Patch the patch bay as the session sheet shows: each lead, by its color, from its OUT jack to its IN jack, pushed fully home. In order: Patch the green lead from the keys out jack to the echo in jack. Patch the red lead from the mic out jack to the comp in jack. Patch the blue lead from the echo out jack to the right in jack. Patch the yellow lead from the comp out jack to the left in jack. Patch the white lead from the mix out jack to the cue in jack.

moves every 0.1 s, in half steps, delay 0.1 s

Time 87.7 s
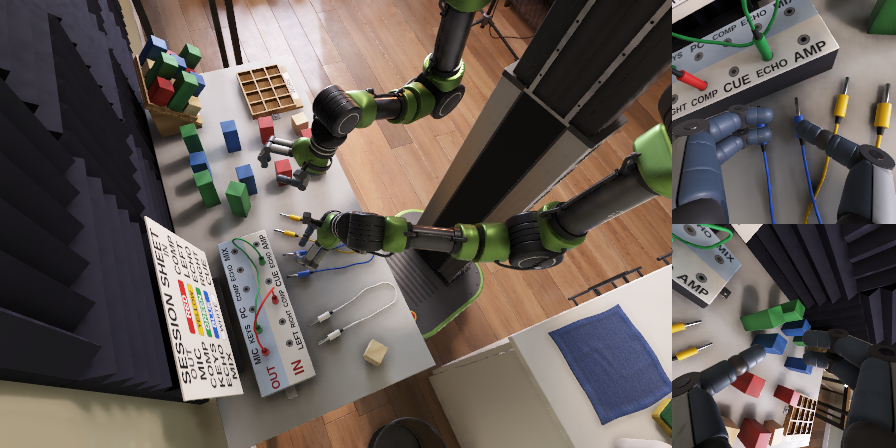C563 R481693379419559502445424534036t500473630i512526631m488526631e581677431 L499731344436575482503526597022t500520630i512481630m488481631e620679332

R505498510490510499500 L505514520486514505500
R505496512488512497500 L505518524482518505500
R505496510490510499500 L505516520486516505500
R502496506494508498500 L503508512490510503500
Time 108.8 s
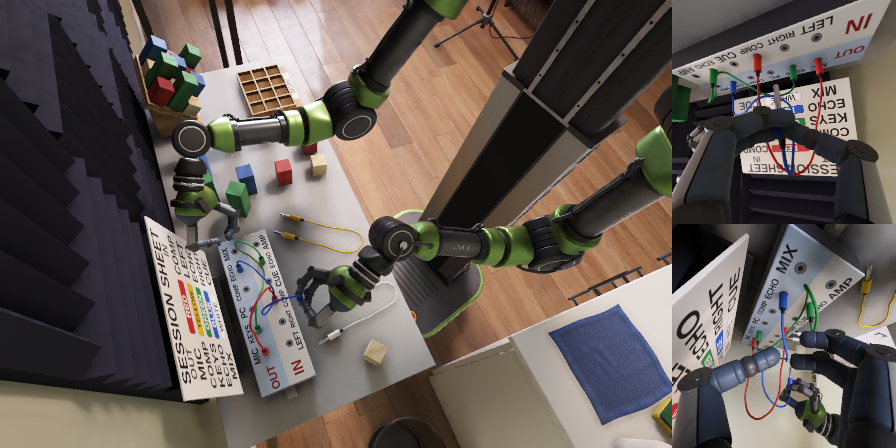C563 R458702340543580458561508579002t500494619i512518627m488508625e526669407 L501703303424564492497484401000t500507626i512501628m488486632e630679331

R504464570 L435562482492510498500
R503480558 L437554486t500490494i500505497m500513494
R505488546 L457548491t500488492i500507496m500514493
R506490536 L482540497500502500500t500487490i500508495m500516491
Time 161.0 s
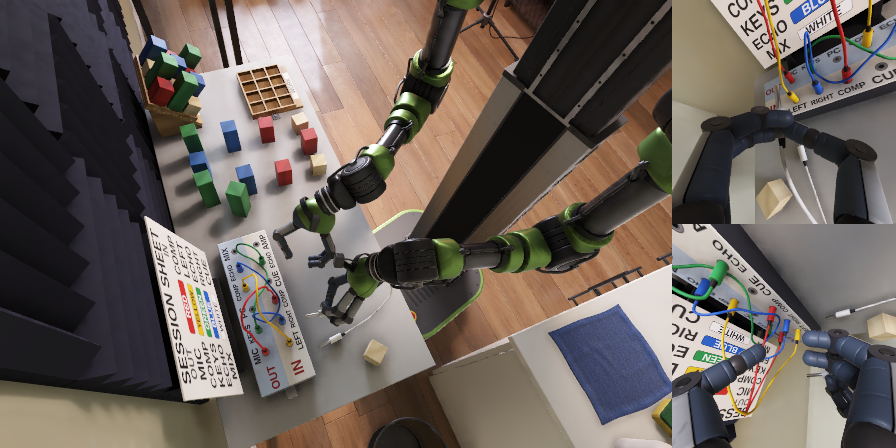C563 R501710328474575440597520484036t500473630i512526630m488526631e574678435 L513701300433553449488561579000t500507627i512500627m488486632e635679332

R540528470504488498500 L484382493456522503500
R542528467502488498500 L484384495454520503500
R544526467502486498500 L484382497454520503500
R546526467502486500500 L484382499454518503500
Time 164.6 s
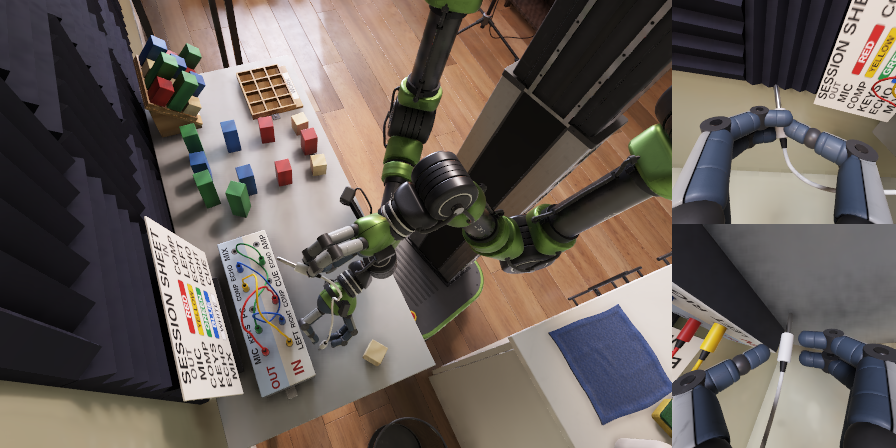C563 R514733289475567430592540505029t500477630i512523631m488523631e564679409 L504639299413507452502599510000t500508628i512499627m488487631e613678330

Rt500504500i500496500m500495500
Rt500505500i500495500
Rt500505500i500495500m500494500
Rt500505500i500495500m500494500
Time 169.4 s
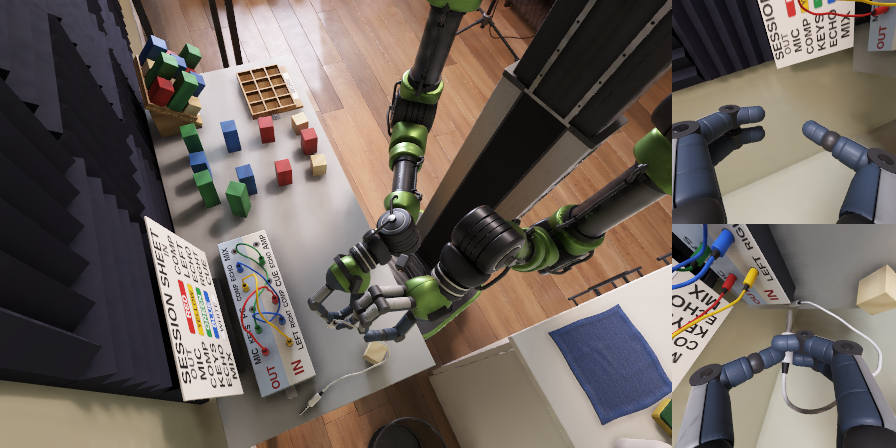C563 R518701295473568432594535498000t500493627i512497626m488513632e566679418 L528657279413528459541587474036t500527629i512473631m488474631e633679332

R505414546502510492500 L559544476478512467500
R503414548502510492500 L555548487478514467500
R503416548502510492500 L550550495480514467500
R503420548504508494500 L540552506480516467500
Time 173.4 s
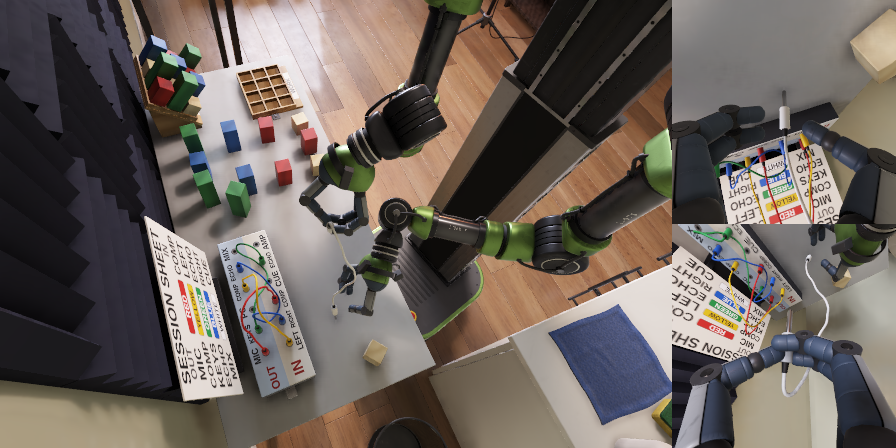C563 R513657326479584450597511478000t500492628i512497627m488512632e560678403 L527730312452576455520460411035t500526629i512474631m488474631e632679331

L469520482488500495500t500498500i500503500m500503500
L475512481t500494498i500504499m500505499
L483506487t500501501i500499501m500500501
R504498502t500512495 L490502493i500500501
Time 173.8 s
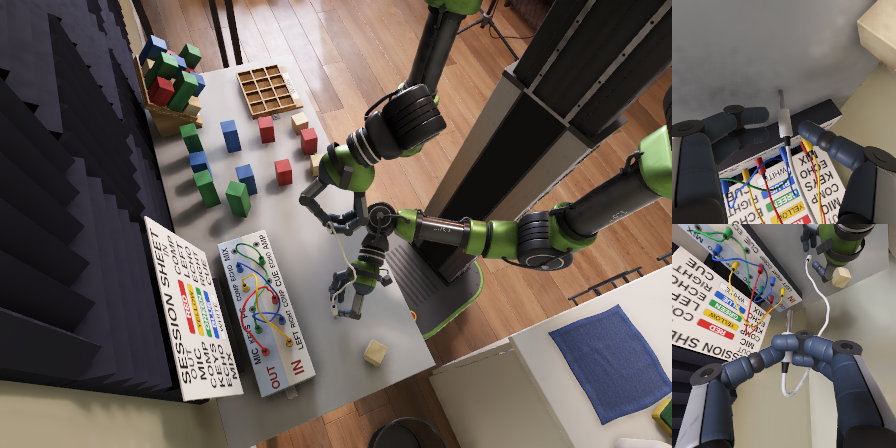C563 R513657326479584450597511478000t500492628i512497627m488512632e560678403 L522733309454574451519455413026t500521628i512478630m488479630e626679333

Li500499501
hold
Lt500496500i500504500m500504500
Li500505500m500505500
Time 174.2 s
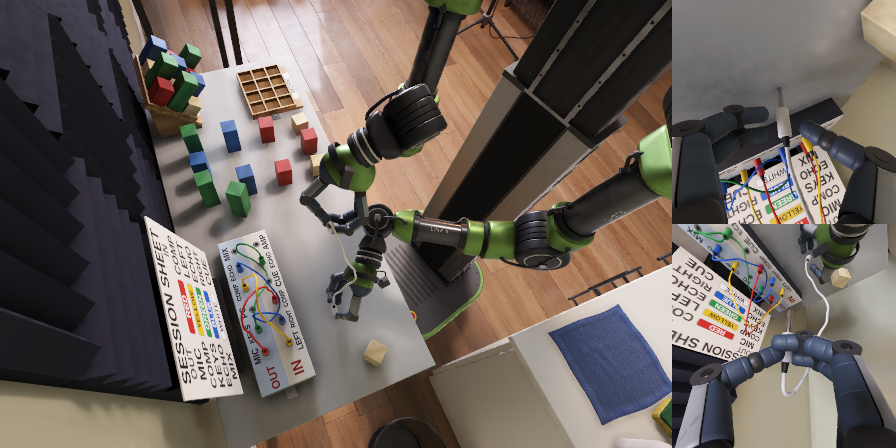C563 R514657326479584450597511478000t500492628i512497627m488512632e560678403 L521733308454574451519455413029t500523629i512478631m488478631e626679333

Lt500495500i500505500m500505500
Lt500495500i500505500m500505500
Lt500495500i500505500m500505500
Lt500495500i500505500m500505500
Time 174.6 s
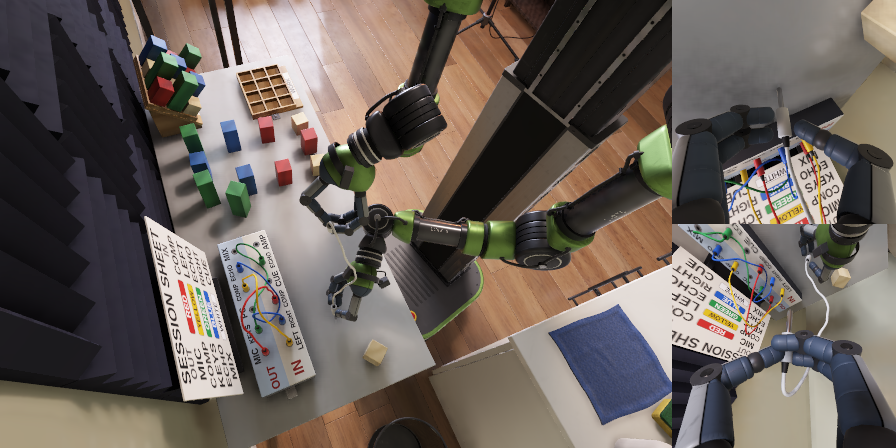C563 R514657326479584450597511478000t500492628i512497627m488512632e560678403 L521733308454574451519455413016t500517629i512484631m488484631e626679333

Lt500495500i500505500m500505500
Lt500495500i500505500m500505500
Lt500495500i500505500m500505500
Lt500501500i500505500m500500499
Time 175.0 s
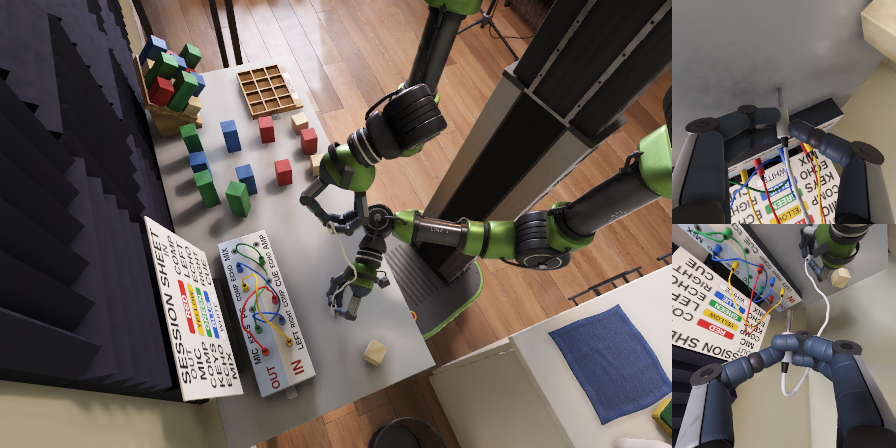C563 R514657326479584450597511478000t500492628i512497627m488512632e560678403 L521733308454574451519455413006t500512630i512490631m488488632e626679333

Li500505500m500500499
Lt500499499i500500499m500502498
Lt500489494i500505496m500509496
Lt500481487i500511492m500515492
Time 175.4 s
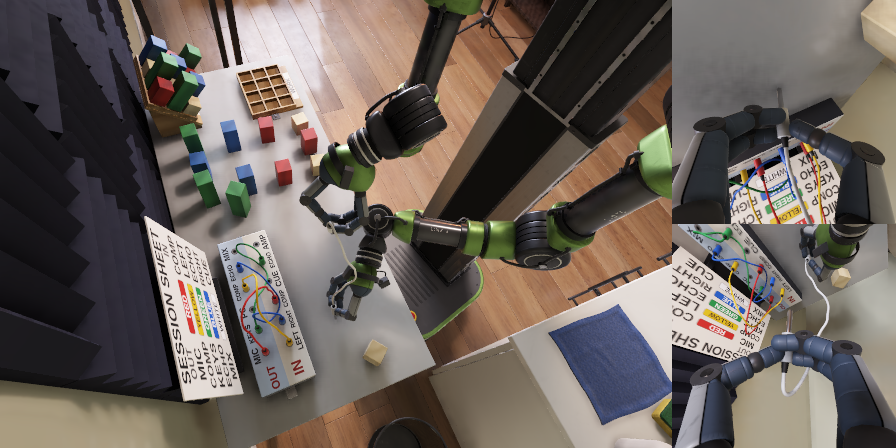C563 R514657326479584450597511478000t500492628i512497627m488512632e560678403 L521733308454574451519455413004t500512629i512493630m488488631e626679333

Lt500478482i500515489m500519488
Lt500483486i500511493m500521487
Lt500485489m500523485
Lt500486491i500506497m500522486
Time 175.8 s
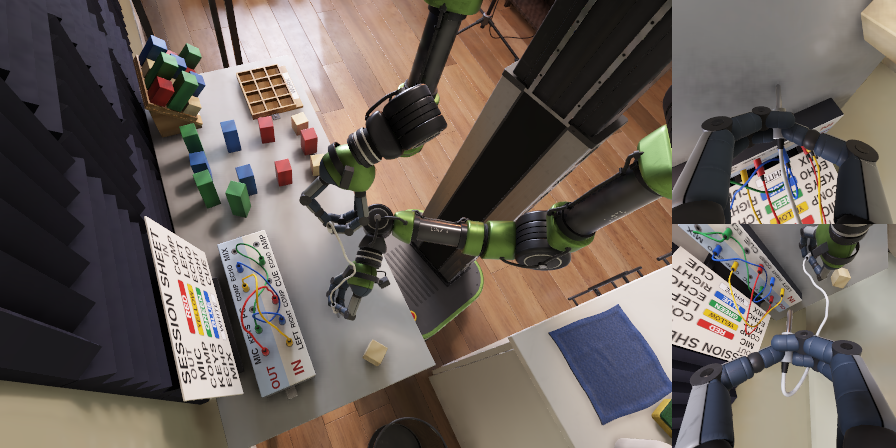C563 R514657326479584450597511478000t500492628i512497627m488512632e560678403 L521733308454574451519455413000t500506625i512501625m488486632e626679333

Lt500490495i500503499m500520489
Lt500493497i500501500m500517491
Lt500496499i500498501m500514492
R500500502 L502498500t500495498i500499500m500515492
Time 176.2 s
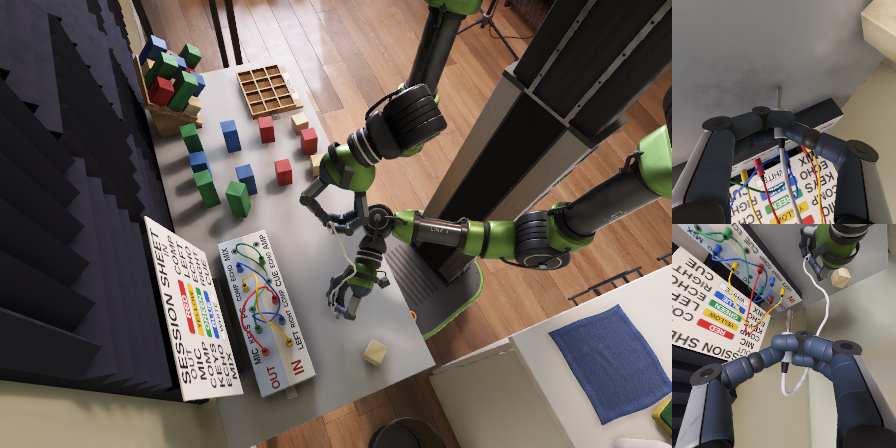C563 R514657326479584450597511478000t500492628i512497627m488512632e560678403 L521733308454574451519455413000t500508627i512500627m488487632e626679333

R486508505 L502490500t500493497m500515491
R469520510498502502500 L502482500t500492496i500502499m500516491
R445536517496504504500 L500472502t500491495
R425548525496506504500 L498466502502500502500i500503498m500517490
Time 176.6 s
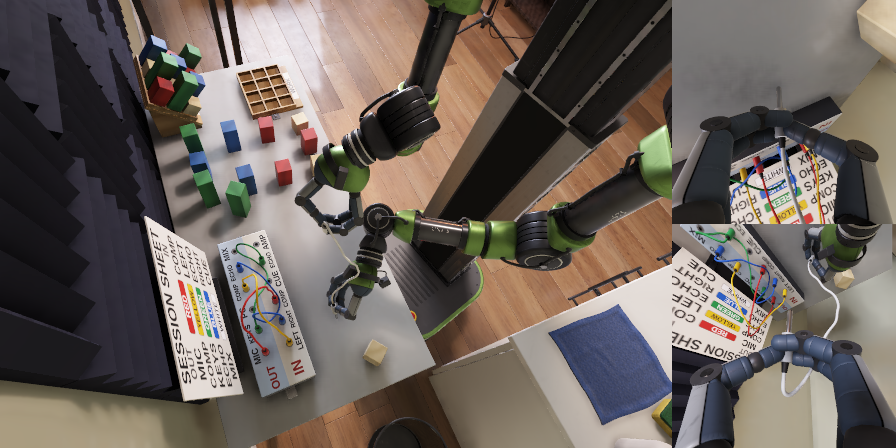C563 R509660327478583450597512477000t500492628i512497627m488512632e561678406 L521731308454574451519455413000t500508628i512500627m488487632e626679333

R414556529494506504500 L492466504504500504500t500491495
R410558531494506504500 L488468505506500506500t500490495i500503498m500518489
R410560533492506506500 L484472507508500508500
R410562533492506506500 L482476507510500507500t500490494i500504497m500519488
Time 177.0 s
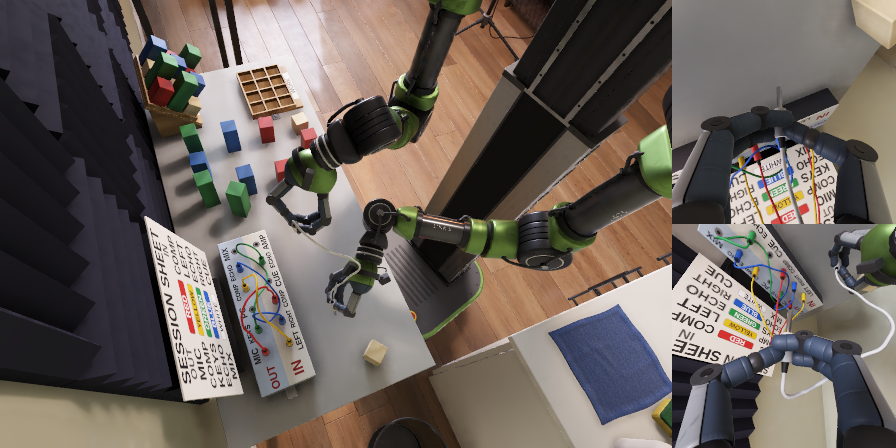C563 R494669332474581448596513474000t500492628i512497627m488512632e562679414 L520726309452575454520458411000t500508628i512500627m488487632e626679333

R410562533492506506500 L480478507511498509500t500489494
R412564533492506506500 L480480507511498509500
R412564533492506506500 L478482507513500511500t500489493i500505497m500520487
R414566533492506506500 L478482507513500511500
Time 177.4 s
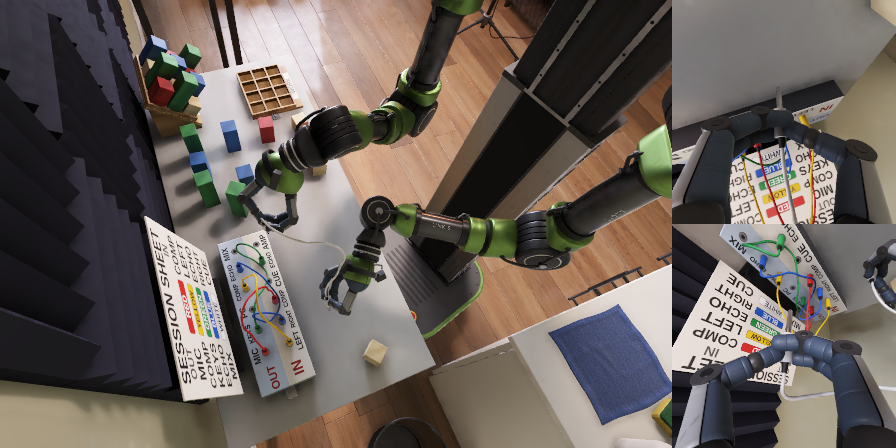C563 R479680337470578445594515470000t500492628i512497627m488512632e564679418 L516723310448575458523465409000t500507628i512500627m488487632e625679333

R416570533492506506500 L477482509513500511500m500521486
R420572533492506504500 L477482509513500511500t500488492i500505496
R426580531492506504500 L477482509515500511500t500487492i500506496m500522485
R433584526492506504500 L474482508515500511500
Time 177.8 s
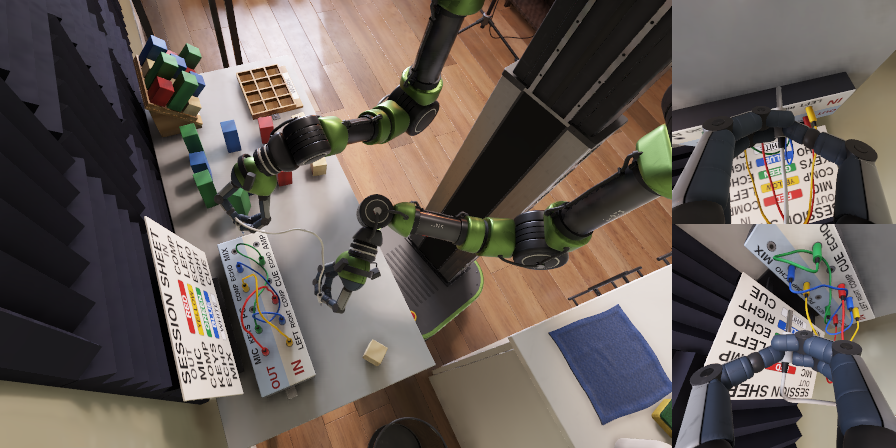C563 R465692343467575443593516467000t500492628i512497627m488512632e565679419 L512720312444574464525474407000t500507627i512501627m488487632e624679333

R451584517494504504500 L476482507513500511500
R468580508 L480486507511500509500t500486492m500523484
R484574501 L484488507510500507500t500486491i500506495
R496570496 L486488507510500507500i500507495m500524483
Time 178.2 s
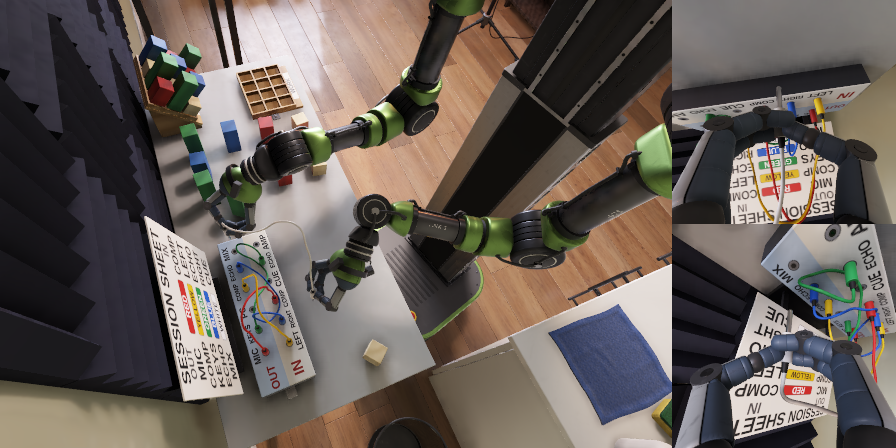C563 R457706345465573441592516465000t500492628i512497627m488512632e565679419 L508718313440574469526482405000t500507628i512501627m488486632e622679333

R500562496 L486490507508500508500t500486491
R502556498 L488490505506500506500
R502544500 L490492505506500506500t500485490i500507494m500525482
R504534502 L494492502m500525481
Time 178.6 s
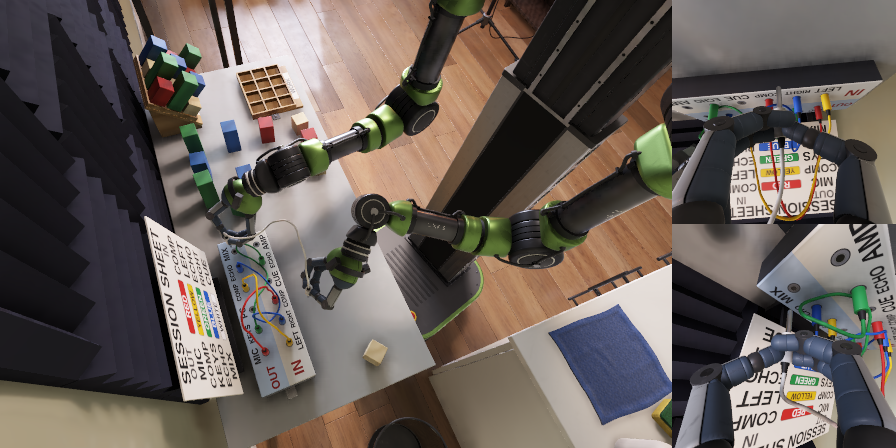C563 R457716344465573442592516465000t500492628i512497627m488512632e565679419 L505716314437573473526487404000t500507628i512502627m488487632e621679333

Lt500484490i500508494m500526481
R502508502 L500496500
hold
hold
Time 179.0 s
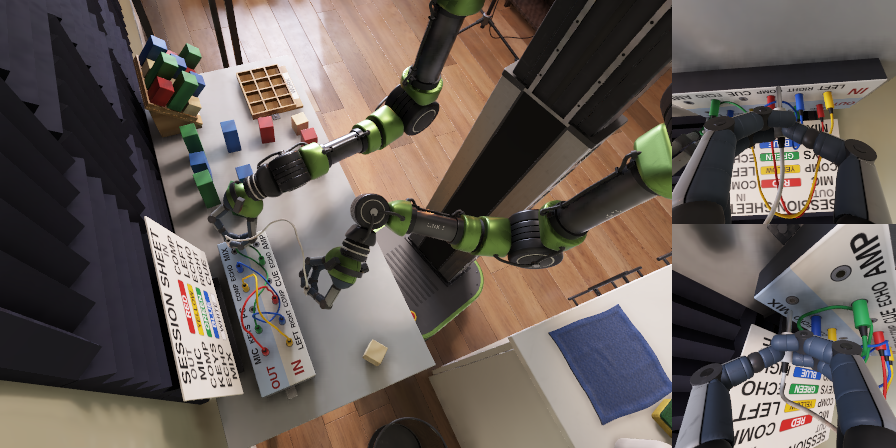C563 R457719344464573442592517465000t500492628i512497627m488512632e565679419 L505716314436573473527488404000t500507628i512502626m488486632e621679333

R502498500
Lm500527480
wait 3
L502498500
hold
hold
R502500500
R502502500
R504506500498500502500 Lm500527479
R504510500
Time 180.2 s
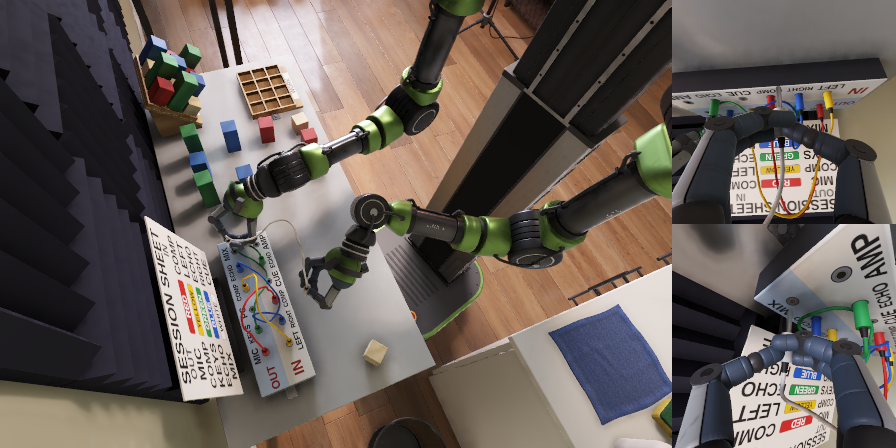C563 R457719344464573442592517465000t500492628i512497627m488512632e565679419 L505716314436573473527488404000t500507628i512502626m488486632e621679333

R506512502496500502500
R504512502t500520483i500491493m500476486
R504512502
R502514500 Lt500485491m500527478
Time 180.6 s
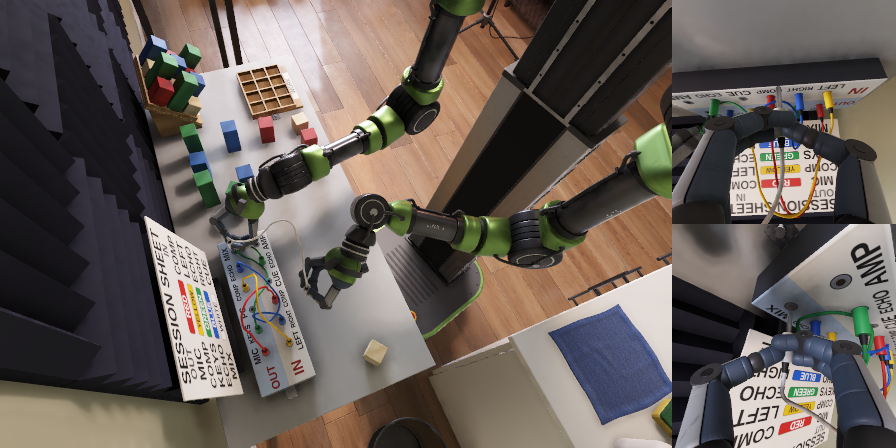C563 R458721344464571440592517464000t500494627i512497626m488513633e566679420 L505716314436573473527488404000t500507628i512502626m488486632e621679333

R502514500
R502512500
R502510500
R502506502t500516487i500493494m500476485
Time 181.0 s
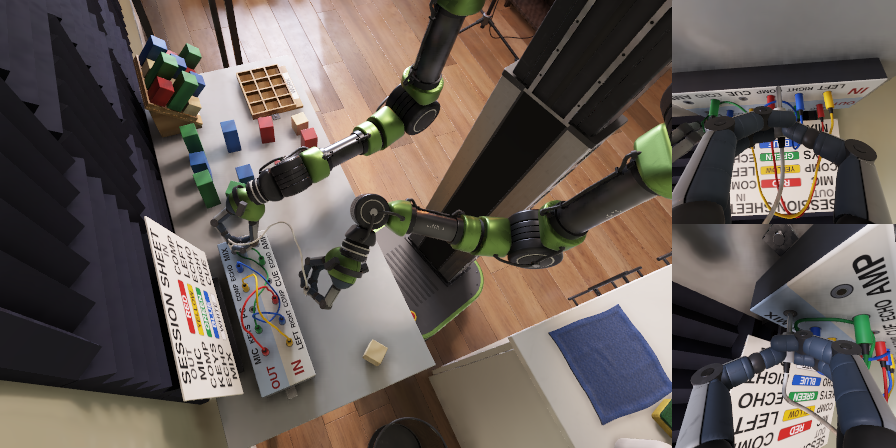C563 R458724344464571440592517464000t500494627i512497626m488514633e565679420 L504716314437573473527488404000t500507628i512502626m488487632e621679333

R502504502t500513491i500496497m500479488
Rt500510494i500499499m500482490
Rt500508496i500501500m500484492
R502500500i500499499
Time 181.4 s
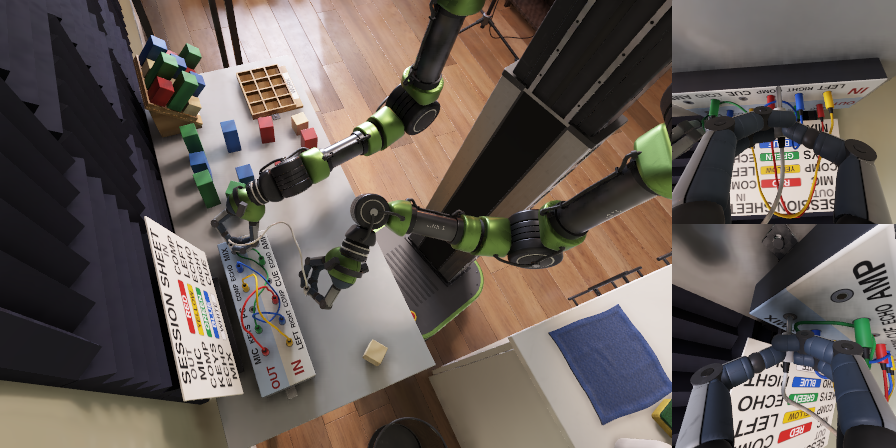C563 R458724344464571440592517464000t500493627i512498627m488513634e565679420 L505716314436573473527488404000t500507628i512502626m488487632e621679333

Rm500484491
hold
Rt500510493i500497498m500483490 Lt500485492m500527477
R502502500m500482490
R502504500i500496498
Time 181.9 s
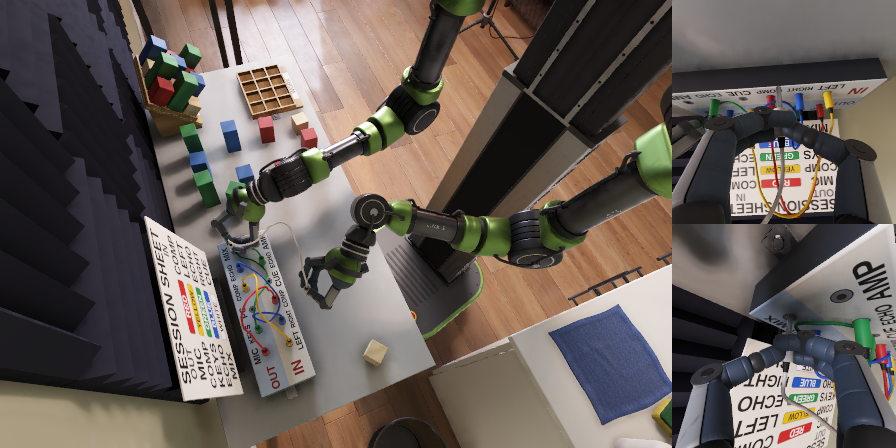C563 R458725344464571440592517464000t500493627i512499627m488513634e565679420 L505716314436573473527488404000t500507628i512502627m488486632e621679333

R500508502t500511493
R500512502t500513491i500494496m500480488
R500518502t500515489i500493495m500478487
R500522502t500517487i500492494m500476485
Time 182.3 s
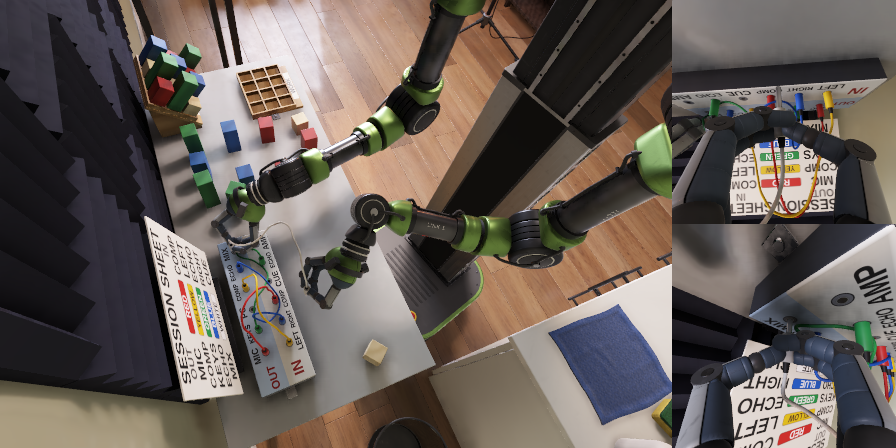C563 R458726344464571440592517464000t500493627i512498627m488513634e565679419 L505716314436572473527488404000t500507628i512502627m488486632e621679333

R500524500t500518485i500491493m500475483
R500526502
R502528502m500475484 Lt500486492i500508493m500528475
R502530502
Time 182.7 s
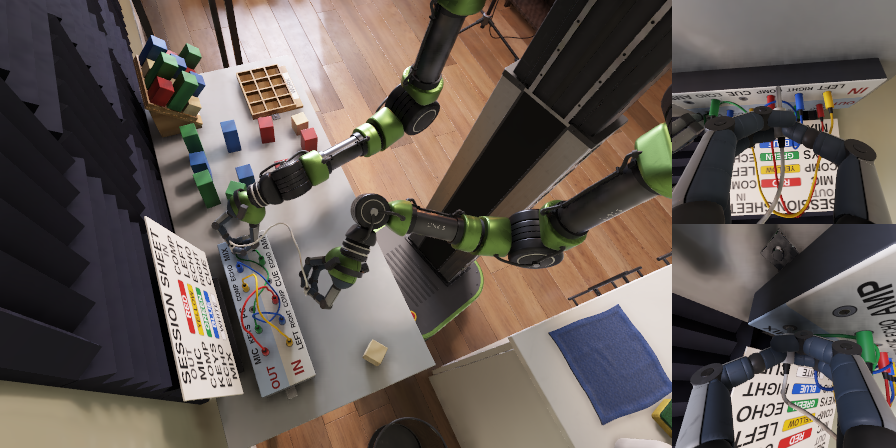C563 R457729344464571440592517464000t500494626i512497626m488513633e565679419 L505716314436572473527488404000t500507628i512502627m488487632e621679333

R502530500
R502526500
R502526502
hold
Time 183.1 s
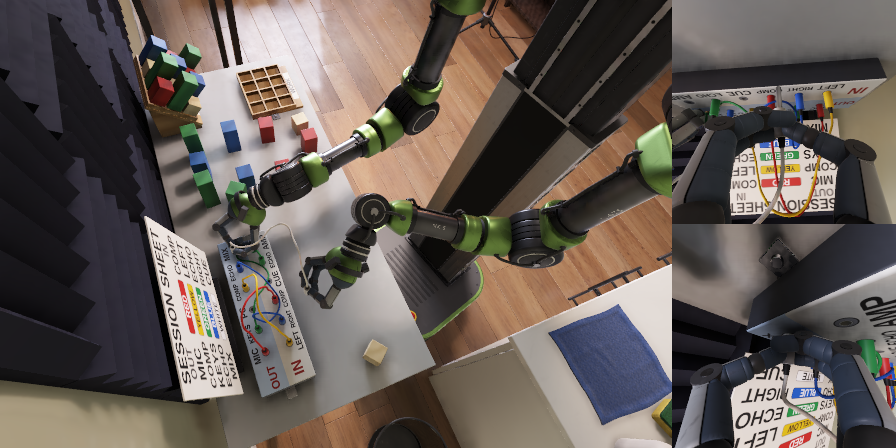C563 R457730344463570439592517464000t500494626i512496625m488513632e564679419 L505715314436572473527488404000t500507628i512502627m488487632e621679333

hold
R502514502
R502504502t500517487i500493495m500478487
R502502500t500511493i500500499m500482490
Rt500497500i500513503m500495495 Lt500486493
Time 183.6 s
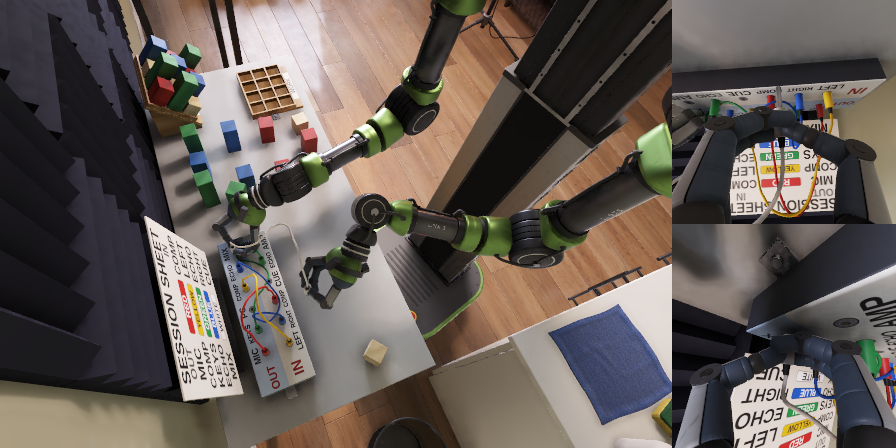C563 R457730344464571440592517464000t500494626i512496625m488513632e565680419 L505716314436572473527488404000t500507628i512502627m488487632e621679333

Rt500487504i500519505m500504498
Rt500486504i500520505m500506498
R500500500500500500500t500486504m500506499
Rt500494501i500512503m500505500
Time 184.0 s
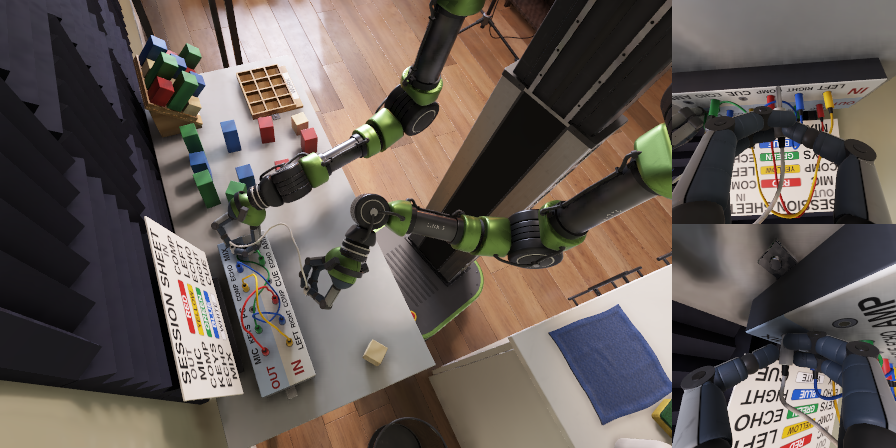C563 R457730344464572440592517464015t500482629i512511628m488517630e565679419 L505716314437573473527488404000t500507628i512502627m488487632e621679333

Rt500499500i500511503
R504500502t500499500i500512503m500504500
R508494506t500499500i500512504m500504500 L502498502
R513484513t500499500i500511504 L500498504
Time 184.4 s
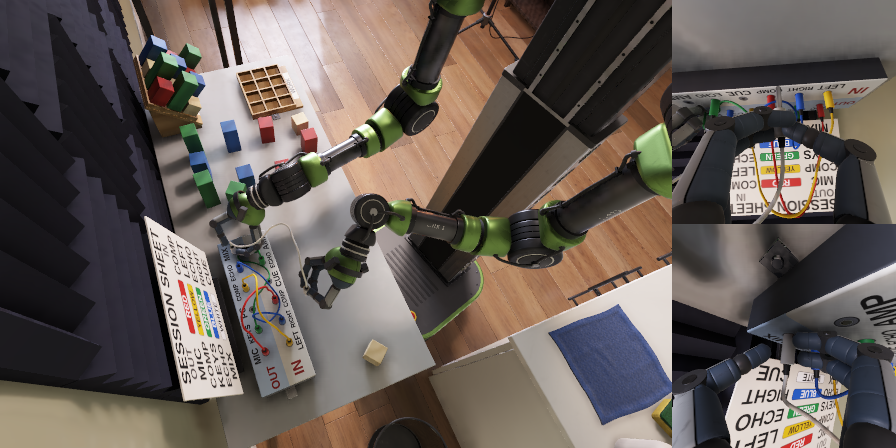C563 R457730344464572440592516465024t500478630i512518629m488521630e565679419 L504716314436573473527488404000t500507628i512502627m488487632e621679333

R519470523 L497498510502502502500
R526454533i500505502 L493498512t500487494m500528474
R528430536i500499500m500500501 L491498517
R528412540t500501500i500500499m500501501 L489496519500502502500
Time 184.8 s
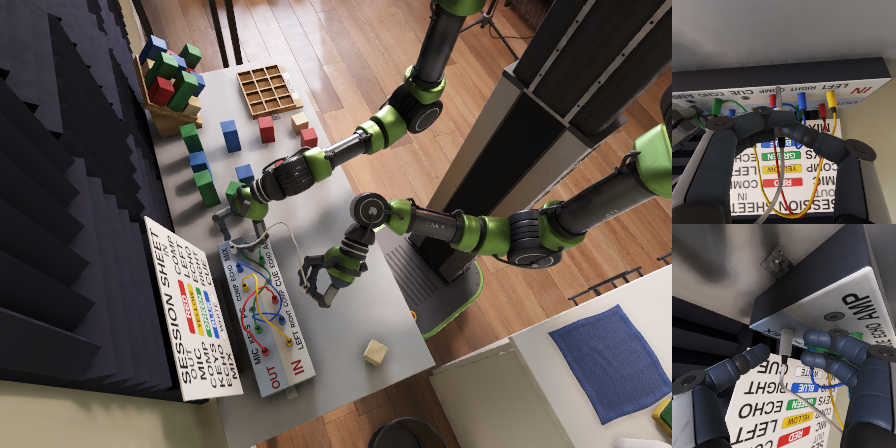C563 R460725348464572440592516464031t500477630i512528632m488524630e570679423 L503715316436572474526489404000t500507628i512502627m488487632e620679333

R528400540t500504498i500496497m500498499 L487498523
R525398545t500499500i500495499m500498500 L479498525500502500500
R511408551 L466502530498498496500
R493420558 L450504533
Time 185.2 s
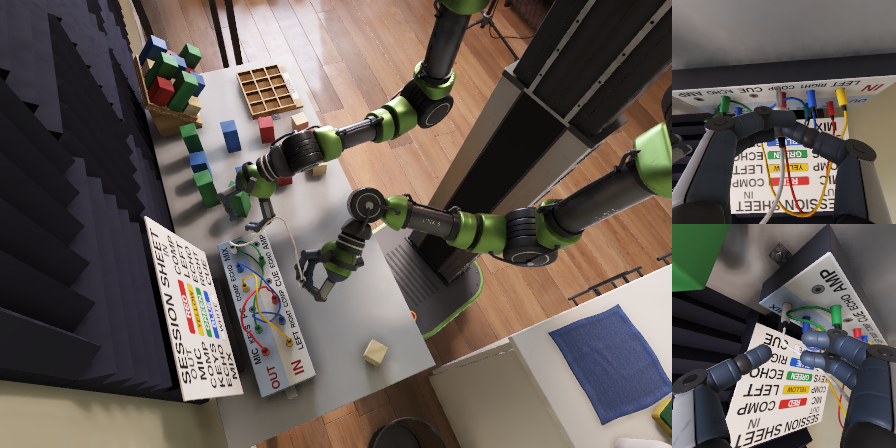C563 R465709355464572440592517464027t500479629i512524631m488522630e576679426 L501715319435572475525489404000t500507628i512502627m488487632e616678335

R482442559i500499500 L440512530498496494500
R477460551 L437518522498496494500
R478472541 L449520513
R482480535 L462516506
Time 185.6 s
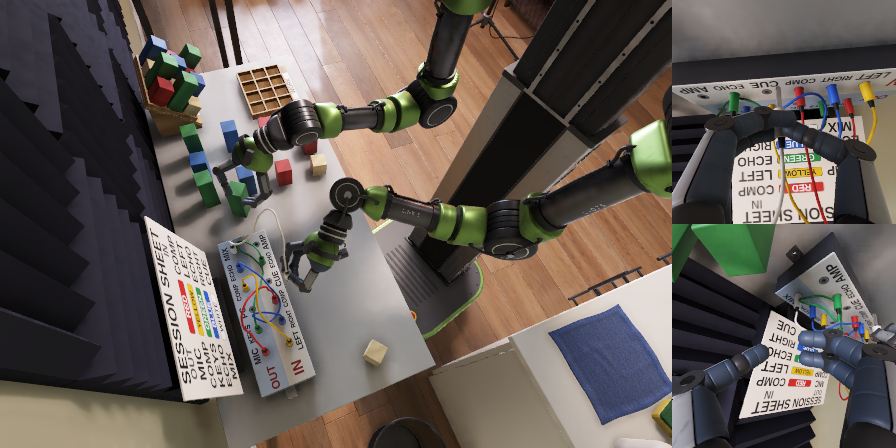C563 R462700365464571440592516464028t500477629i512522631m488522631e576679424 L491718324438574472527487405000t500507628i512502627m488487632e603675338

R488484529 L478510503m500528473
R491488523 L490504501
R495490512
hold
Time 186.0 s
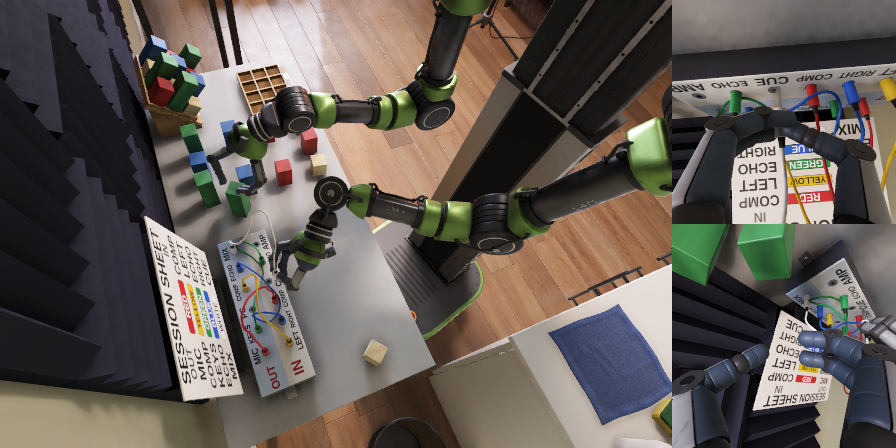C563 R459697369464571440592516464028t500477629i512522631m488522631e575679423 L486719325439574472527486405000t500507628i512502627m488487632e600674338

hold
hold
hold
L496498500
L488496499
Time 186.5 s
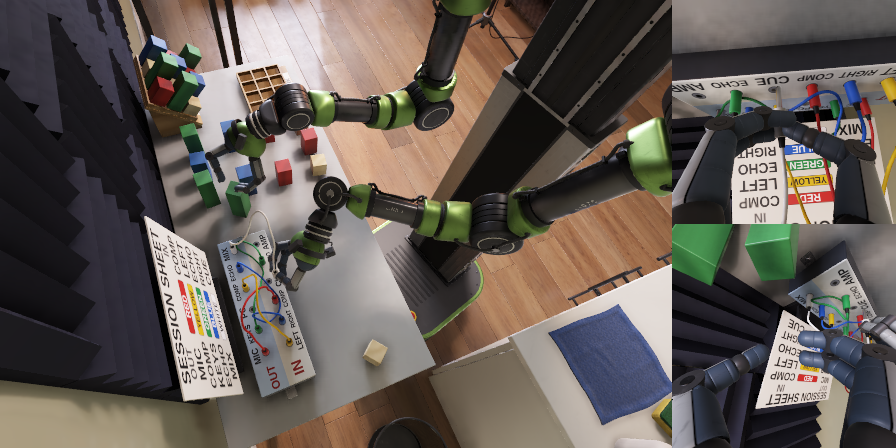C563 R459697370464572440592516464028t500477629i512522631m488522631e575679423 L486720325439574472527486405000t500507628i512502627m488487632e600674339

L482496499
L480496499
L482496499498500502500
L486496499
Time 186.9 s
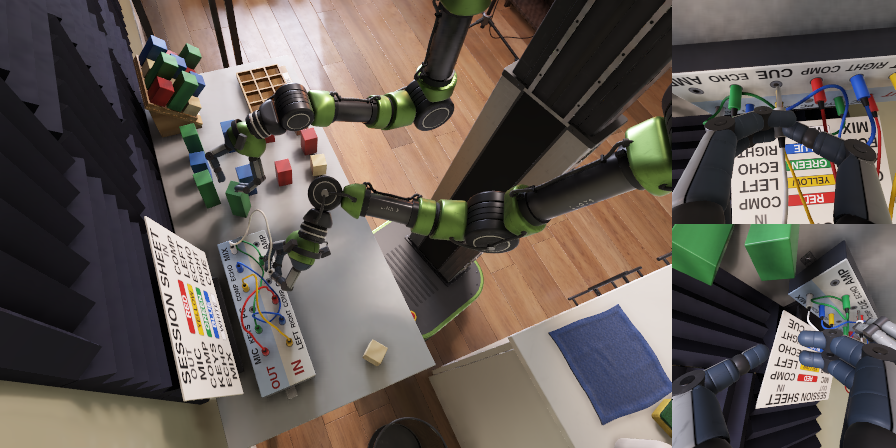C563 R459697370464572440592516464028t500477629i512522631m488522631e575679423 L483719324439574472527486405000t500507628i512502627m488487632e597673339

hold
hold
hold
hold
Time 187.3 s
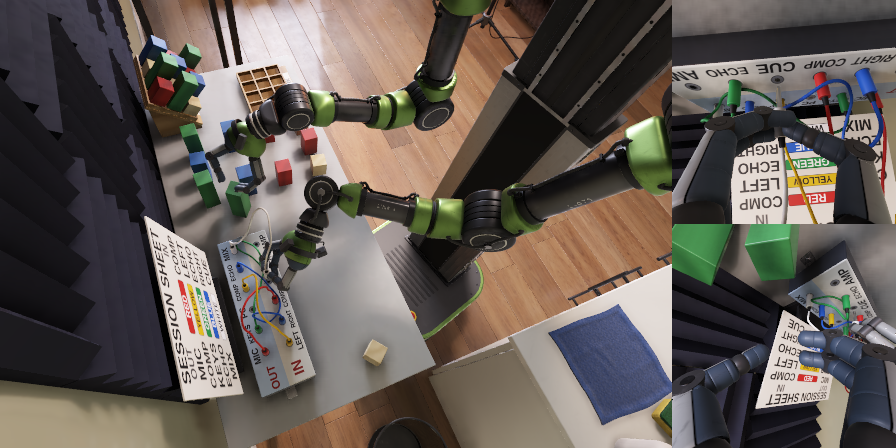C563 R459697370464572440592516464028t500477629i512522631m488522631e575679423 L482719324438573471527486405000t500507628i512502627m488487632e595672339

hold
L502500500
L502504500
L502508500
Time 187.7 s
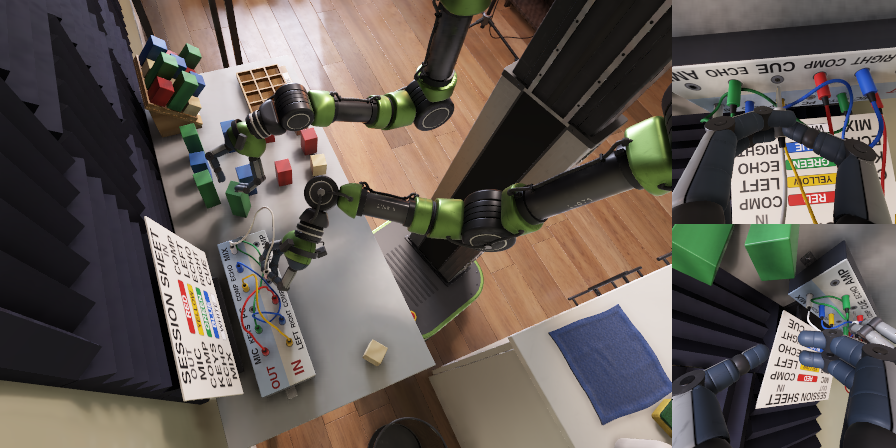C563 R459697370464572440592516464028t500477629i512522631m488522631e575679423 L481719324438573471527486405000t500507628i512502627m488487632e595672339

L502512500
L502512500
L504514500
L504512500
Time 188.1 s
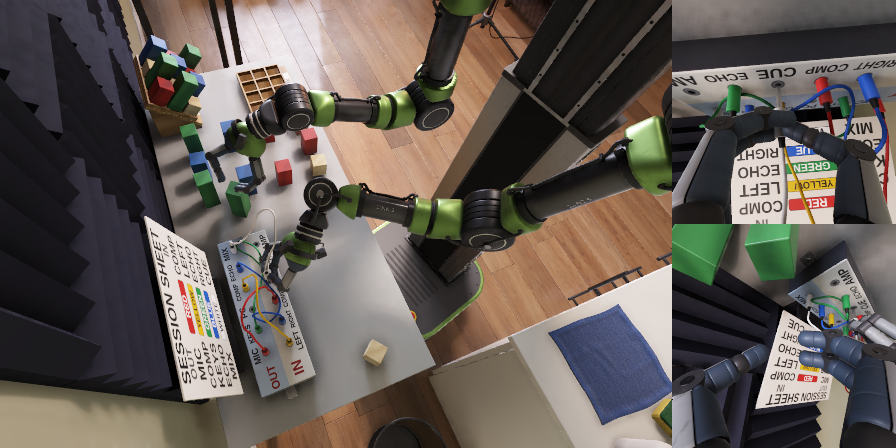C563 R459697370464572440592516464028t500477629i512522631m488522631e575679423 L481722324438573471527486405000t500507628i512502627m488487632e595672339

L504512500
L502510500
L502508500
hold
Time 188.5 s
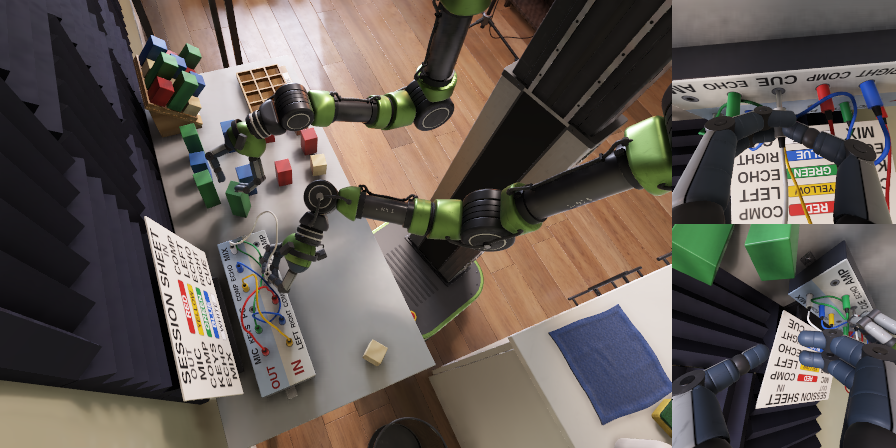C563 R459697370464572440592516464028t500477629i512522631m488522631e575679423 L481724324438573471527486405000t500507628i512502627m488487632e595671339

hold
hold
L502500500t500481483m500523486
L504502498
L504506498
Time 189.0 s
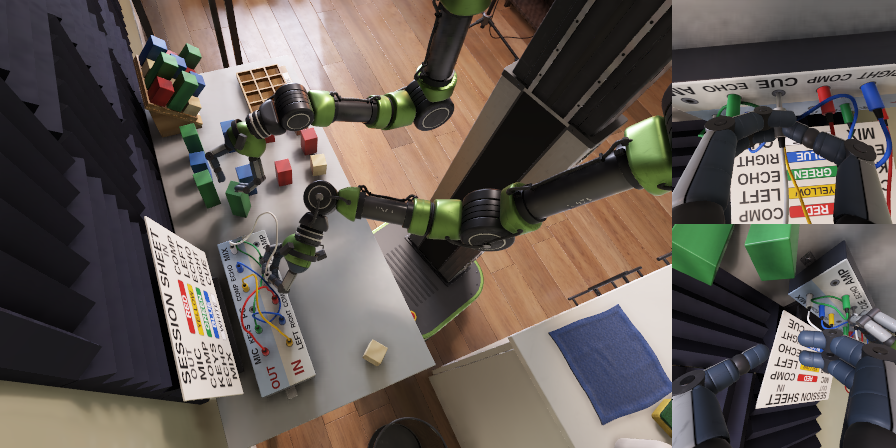C563 R459697370464572440592516464028t500477629i512522631m488522631e575679423 L481724324438573471527486405000t500506627i512502626m488486632e595671339

L504512498
L504516498
L504520498
L504524498
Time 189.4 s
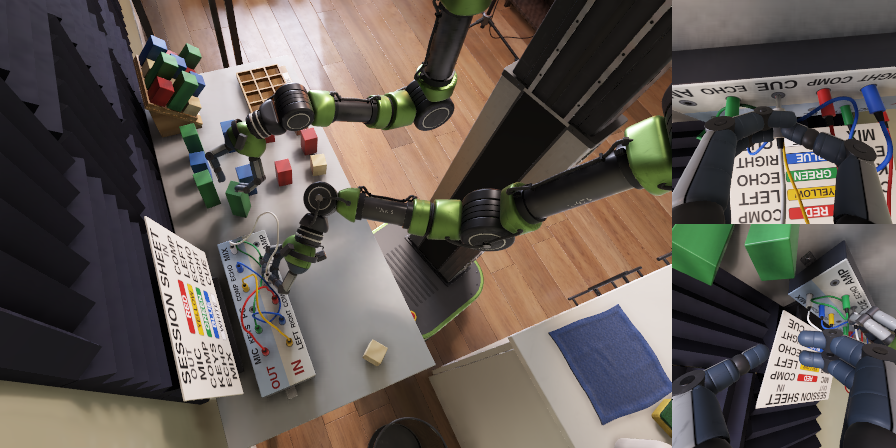C563 R459697370464571440592517464028t500477629i512522631m488522631e575679423 L481725324438573471528486405000t500506626i512503626m488486632e594671339

L504524498
L506526498
L506532500
L506534500
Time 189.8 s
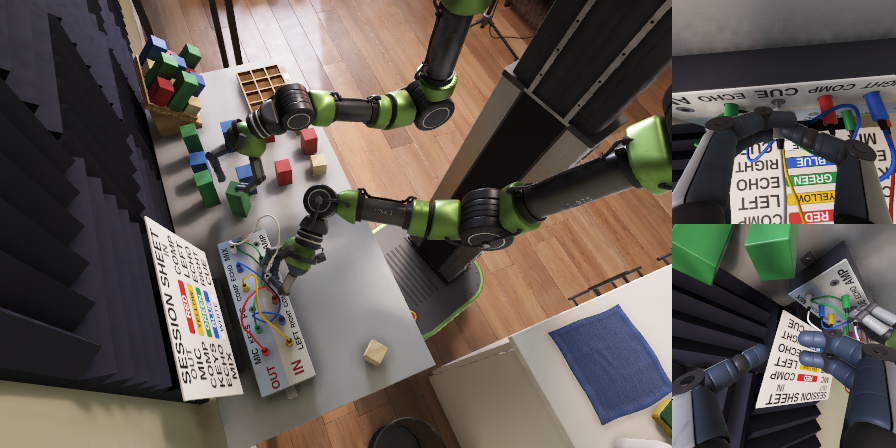C563 R459697370464571440592517464028t500477629i512522631m488522631e575679423 L481728324438573471528486405000t500506626i512503625m488486632e594671339

L504530500
L504524500
L506524500
hold
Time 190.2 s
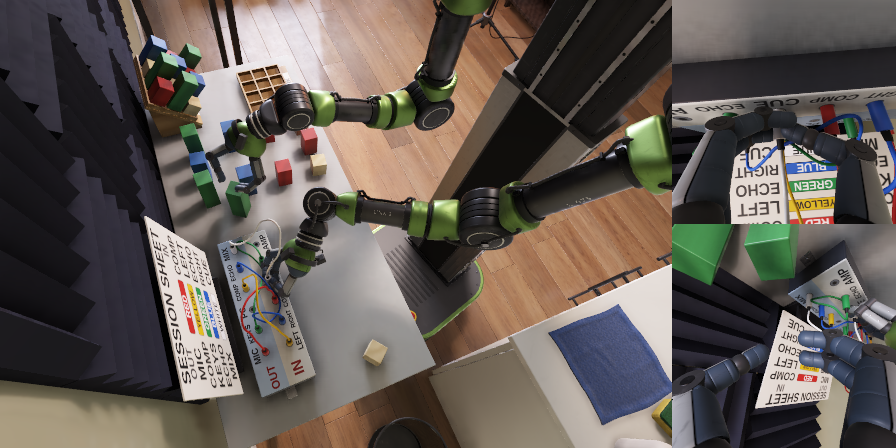C563 R459697370464571440592517464028t500477629i512522631m488522631e575679423 L481730324437572471528486405000t500506626i512503625m488486632e593671340

hold
L506510500
R500500500 L506500500t500483488i500506496m500522488
L506498500t500489492i500500499m500517490
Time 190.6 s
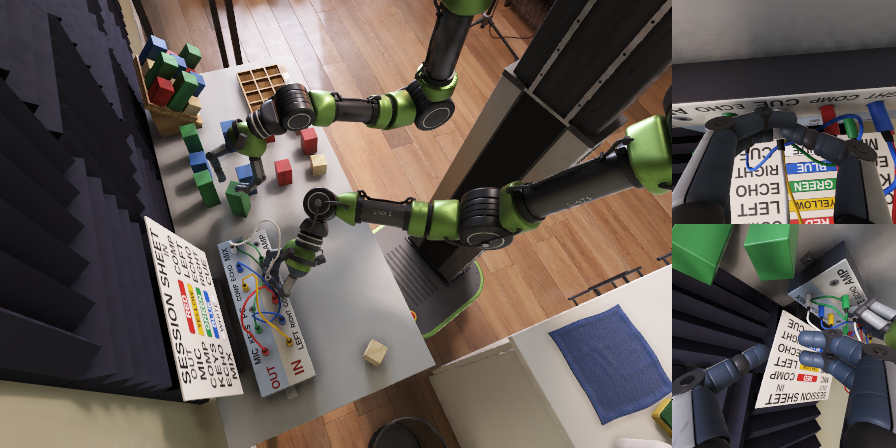C563 R459697370464571440592517464028t500477629i512522631m488522631e575679423 L481730324438573471528486405000t500506626i512503625m488486632e593671339

Lt500503500i500488504m500505496
Lt500513503i500484504m500496498
Lt500515504i500483505m500495499
L504498498t500514504i500487503m500495500
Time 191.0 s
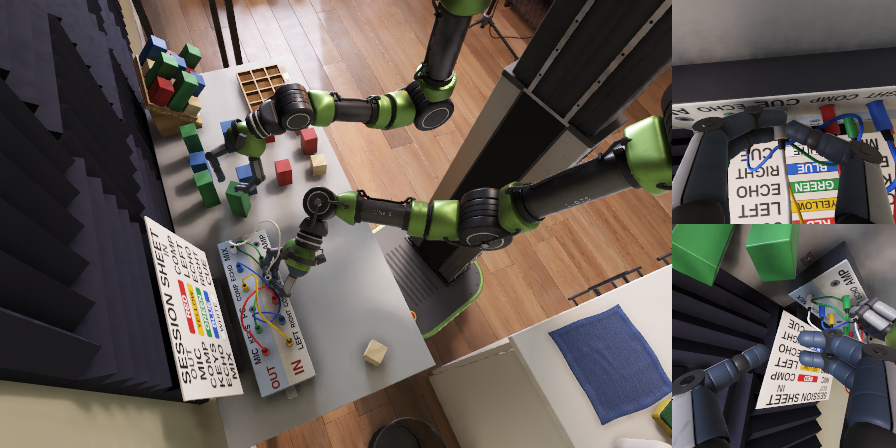C563 R459697370464572440592516464028t500477629i512522631m488522631e575679423 L482730324438573471527486405013t500516628i512489629m488483631e594671340

Lt500505501m500496499
Lm500499500
L504496502t500501500i500496500m500498500
L510486505t500502500i500497500
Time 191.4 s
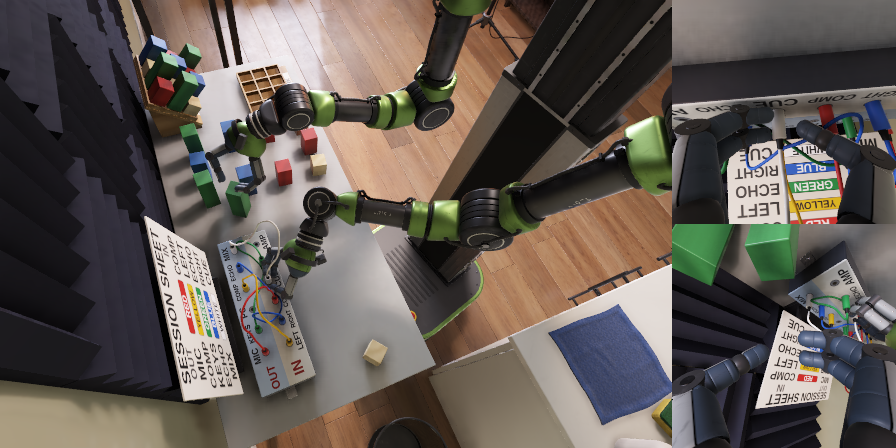C563 R459697370464572440592516464028t500477629i512522631m488522631e575679423 L482729324438573471527486405023t500521629i512481631m488480630e594671339

L523474513m500498500
L543460521
L562450530
L578444537t500499500
